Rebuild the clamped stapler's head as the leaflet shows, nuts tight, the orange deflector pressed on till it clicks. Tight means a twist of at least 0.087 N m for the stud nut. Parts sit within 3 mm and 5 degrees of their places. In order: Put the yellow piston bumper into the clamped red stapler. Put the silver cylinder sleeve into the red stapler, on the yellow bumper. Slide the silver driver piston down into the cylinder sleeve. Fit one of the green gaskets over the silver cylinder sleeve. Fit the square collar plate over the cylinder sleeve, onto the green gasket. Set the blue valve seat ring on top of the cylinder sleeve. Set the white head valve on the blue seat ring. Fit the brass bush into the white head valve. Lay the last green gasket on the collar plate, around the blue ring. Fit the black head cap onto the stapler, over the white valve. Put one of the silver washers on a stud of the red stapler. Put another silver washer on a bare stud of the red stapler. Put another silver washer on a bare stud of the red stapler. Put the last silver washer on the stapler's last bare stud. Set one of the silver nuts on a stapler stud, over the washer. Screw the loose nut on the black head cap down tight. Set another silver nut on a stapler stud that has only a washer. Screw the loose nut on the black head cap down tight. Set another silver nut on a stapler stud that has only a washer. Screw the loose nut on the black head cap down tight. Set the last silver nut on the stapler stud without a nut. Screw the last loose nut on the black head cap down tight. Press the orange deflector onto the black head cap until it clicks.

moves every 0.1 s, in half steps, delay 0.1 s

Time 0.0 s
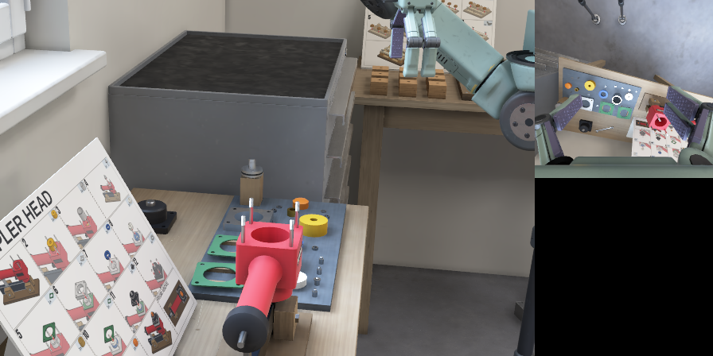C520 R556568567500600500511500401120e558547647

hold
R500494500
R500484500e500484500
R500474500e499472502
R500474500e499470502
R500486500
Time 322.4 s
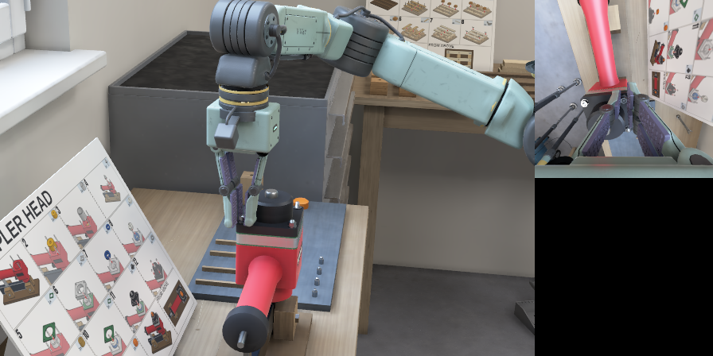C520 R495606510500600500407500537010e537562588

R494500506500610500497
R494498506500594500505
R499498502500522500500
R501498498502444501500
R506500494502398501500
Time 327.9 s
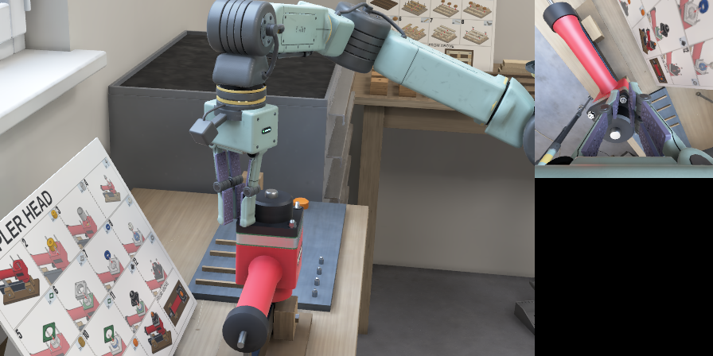C520 R494605511500600500416500555015e538561588

R506500497500400500500
R504500500500438500500
R503500499500474500500
R500500500
hold
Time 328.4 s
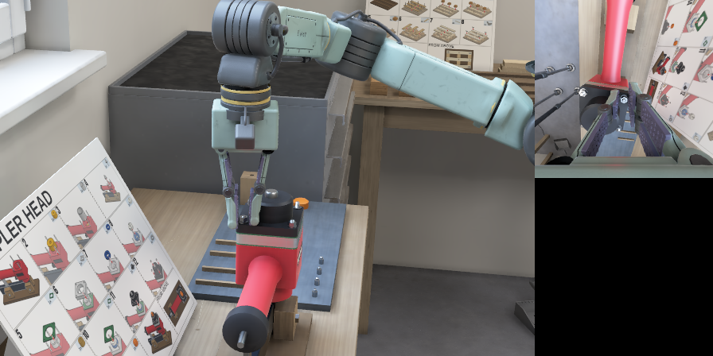C520 R496605510500600500400500499015e536564588

R500500500500508500493
R497500501500542500500
R493500500500580500500
R494500503500604500500
R493500505500614500500
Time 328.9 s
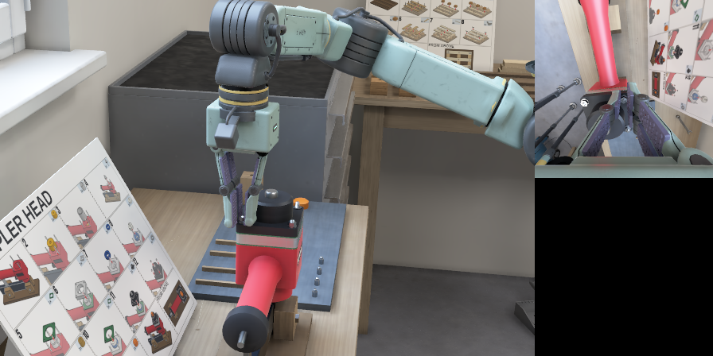C520 R495606510500600500407500536010e537563588

R493500505500612500497
R494500506500594500505
R497500501502522501500
R501500498502444501500
R506500494500400500500
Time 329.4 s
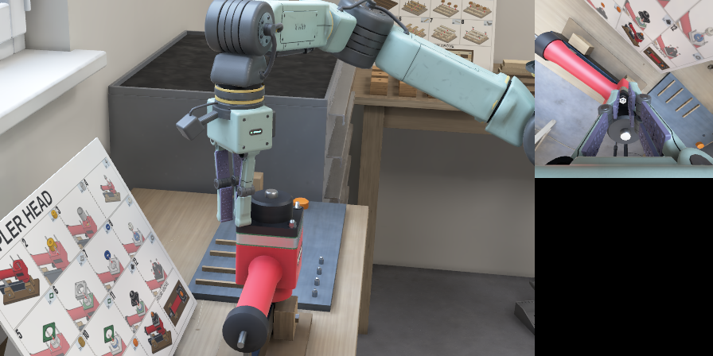C520 R494606511500600500443500582015e539559588

R507500495500388500500
R506500497500388500500
R505500499500408500493
R503500499500478500500
R497500501500554500500
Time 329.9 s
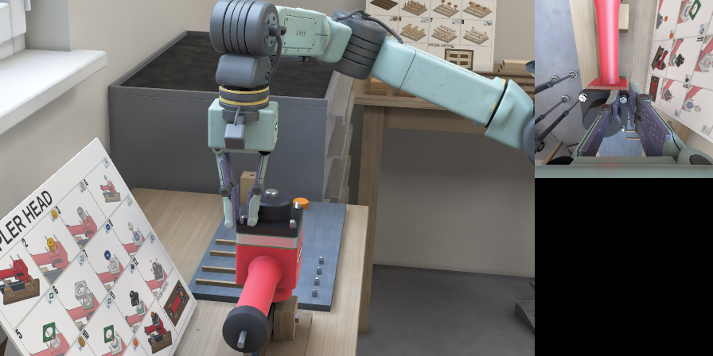C520 R495605510500600500400500509013e537564588

R494500503500602500500
R493500505500614500500
R493500505500612500497
R494500506502592501505e506488501
R497500501502524501500
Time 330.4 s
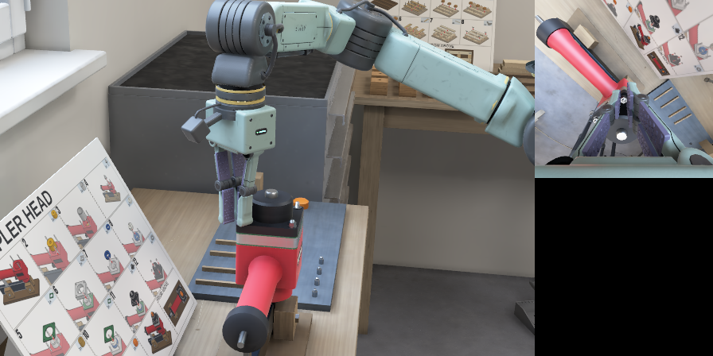C520 R494606511501600500443501582010e538560588

R501500498500444500500
R506500494500398500500
R507500495500386500500
R507500495500390500500
R505500499500408500493
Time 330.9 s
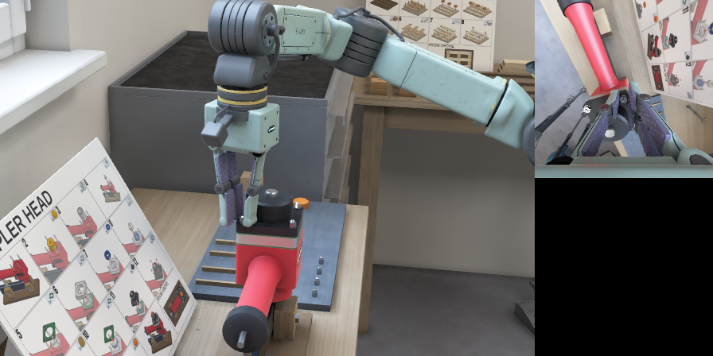C520 R495605510500600500407500536015e537563588

R502500501500480500500
R497500501500556500500
R494500503500600500500
R494500503500612500500
R493500505500610500497
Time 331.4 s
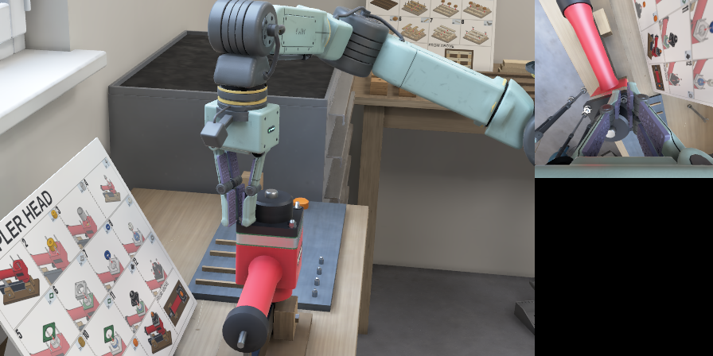C520 R495606511501600500416500555010e537563588

R494500506500594500505
R497500501502522501500
R501500498502444501500
R506500494500398500500
R507500495499386502500
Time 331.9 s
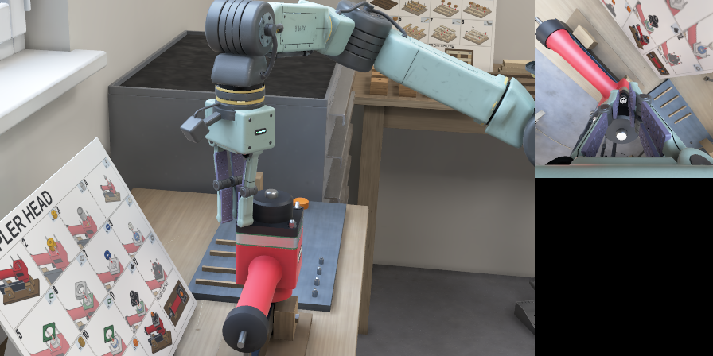C520 R494606511500600500429500571015e538560588

R506500497499388502500
R505500499500406500493
R500500500501476498500
R496500500500554500500
R494500503500602500500
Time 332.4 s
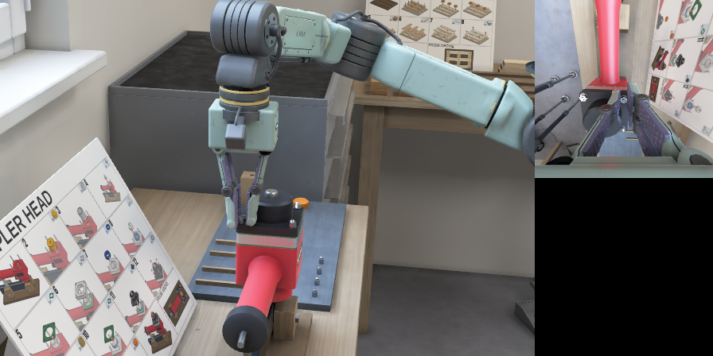C520 R495606510501600500402500519010e536564588

R493500505500614500500
R493500505500614500497
R494500506502594501505
R497500501502520501500
R501500498500444500500
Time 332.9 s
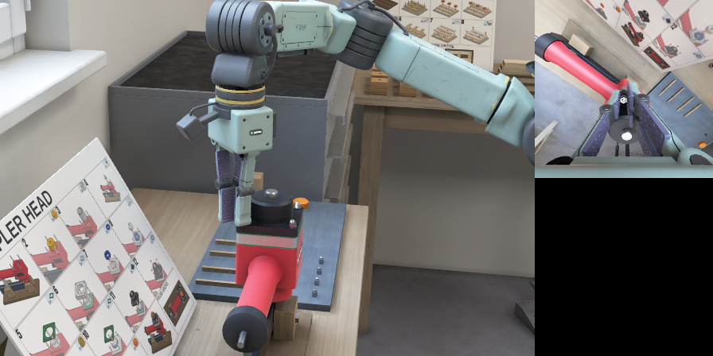C520 R494606511500600500452500588013e538559588

R506500494500400500500
R507500495500386500500
R507500495500386500500
R505500499500406500493
R502500501500478500500
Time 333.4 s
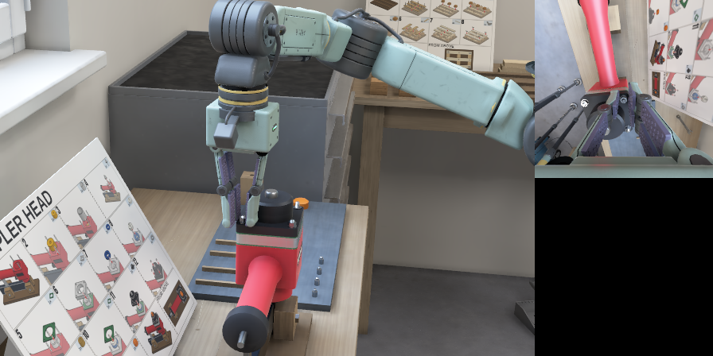C520 R495606510500600500402500519015e537564588

R497500501500554500500
R492500502500602500500
R494500503500612500500
R493500505500614500497
R494500506502594501505
